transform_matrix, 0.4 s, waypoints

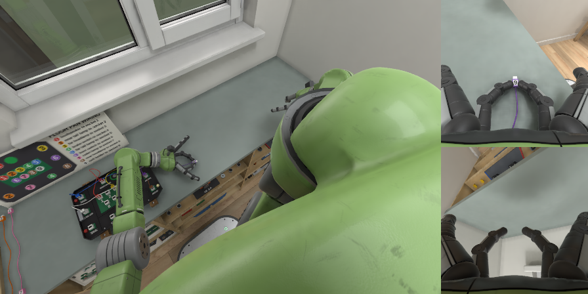R 323 -621 147, 44 -24 -87, 48 88 0, 126, tips 18 -98 131, 18 104 128, -18 21 146, -18 -22 147. L 420 -146 27, -31 -81 -50, -93 36 -1, 126, tips 18 98 131, 18 -104 128, -18 -9 145, -18 14 146. Base. Camera 84 -41 729, 39 -29 -87, -60 -80 0
right matrix: -0.758 0.484 0.437 0.323 0.421 0.875 -0.238 -0.621 -0.497 0.003 -0.868 0.147; gripper: 0.126; thumb: 0.018 -0.098 0.131; index: 0.018 0.104 0.128; middle: -0.018 0.021 0.146; ring: -0.018 -0.022 0.147
left matrix: -0.185 -0.933 -0.307 0.420 -0.465 0.359 -0.810 -0.146 0.866 -0.007 -0.500 0.027; gripper: 0.126; thumb: 0.018 0.098 0.131; index: 0.018 -0.104 0.128; middle: -0.018 -0.009 0.145; ring: -0.018 0.014 0.146
base: 0.000 0.000 0.000

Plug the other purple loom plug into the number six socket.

right matrix: -0.759 0.484 0.436 0.323 0.421 0.875 -0.238 -0.621 -0.497 0.003 -0.868 0.147; middle: -0.018 0.021 0.147; ring: -0.018 -0.021 0.146
left matrix: -0.184 -0.933 -0.308 0.421 -0.466 0.359 -0.809 -0.143 0.865 -0.005 -0.501 0.050; middle: -0.018 0.006 0.137; ring: -0.018 0.000 0.141
base: 0.000 0.001 0.000
